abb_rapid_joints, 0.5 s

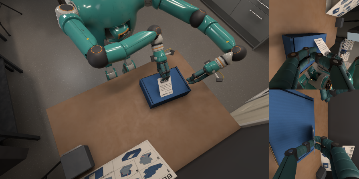R joints 120 24 -80 101 -132 100 -73, 543 86 154, 76 -8 -65, 64 -7 76, 0, tips 0 -7 144, 12 7 146, -12 7 146. L joints 90 57 -42 54 -59 93 -78, 621 199 154, -10 -76 -65, -8 -64 76, 0, tips 0 -3 139, 12 -1 144, -12 -1 144. Torso joints 398. Base. Camera 780 -229 808, -35 20 -92, 47 89 1
T_ROB_R: MoveAbsJ [120.1,23.6,-80.1,100.9,-132.3,99.8,-73.0], vmax, fine, tool0;
T_ROB_R: g_MoveTo 0.0;
T_ROB_R: Set_thumb [0.0,-6.9,144.4];
T_ROB_R: Set_index [11.5,6.6,145.9];
T_ROB_R: Set_middle [-11.5,6.5,146.0];
T_ROB_L: MoveAbsJ [90.5,57.0,-41.6,53.7,-59.2,93.1,-78.1], vmax, fine, tool0;
T_ROB_L: g_MoveTo 0.0;
T_ROB_L: Set_thumb [0.0,-2.6,139.3];
T_ROB_L: Set_index [11.5,-1.3,143.9];
T_ROB_L: Set_middle [-11.5,-0.6,144.2];
Set_torso [398.5];
Set_base [0.0,0.0,0.0];

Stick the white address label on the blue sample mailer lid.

T_ROB_R: MoveAbsJ [119.4,21.1,-85.7,103.7,-133.2,99.4,-65.4], vmax, fine, tool0;
T_ROB_R: Set_thumb [0.0,-1.3,142.1];
T_ROB_R: Set_index [11.5,2.1,143.8];
T_ROB_R: Set_middle [-11.5,1.5,144.0];
T_ROB_L: MoveAbsJ [90.4,57.0,-41.6,53.8,-59.2,93.0,-78.1], vmax, fine, tool0;
T_ROB_L: Set_thumb [0.0,6.2,142.3];
T_ROB_L: Set_index [11.5,-7.1,146.8];
T_ROB_L: Set_middle [-11.5,-5.8,147.3];
Set_base [-0.1,-0.2,0.0];
